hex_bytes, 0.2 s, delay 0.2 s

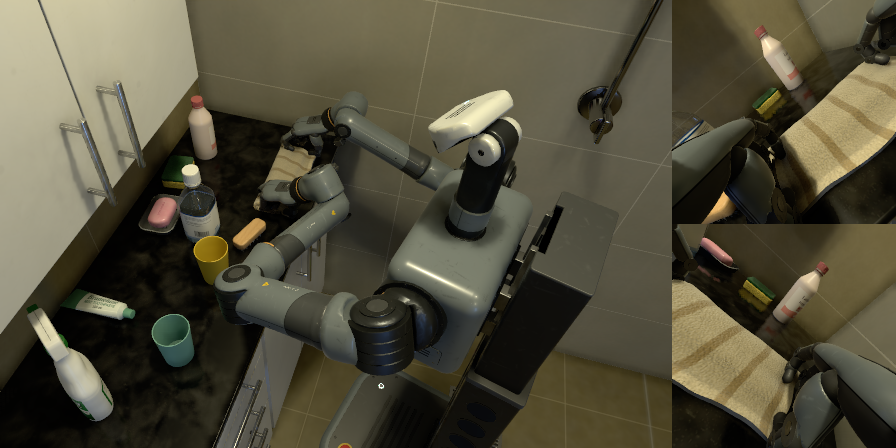R -52 1034 1160, -16 98 7, -96 -17 23, 22, tips 17 20 108, 26 73 108, 6 43 75, -13 40 67. L -106 1037 937, -14 99 8, 92 16 -36, 22, tips 17 -20 107, 26 -73 108, 6 -44 74, -13 -40 67. Base. Camera 1893, 4 76 65, 100 -5 0

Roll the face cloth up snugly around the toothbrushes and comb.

7FD8227FB800800800DBE8008008007FC7D48028008008008008008007F87E0800800800800DB78008008007FD82A7F6800800800800800800800800800
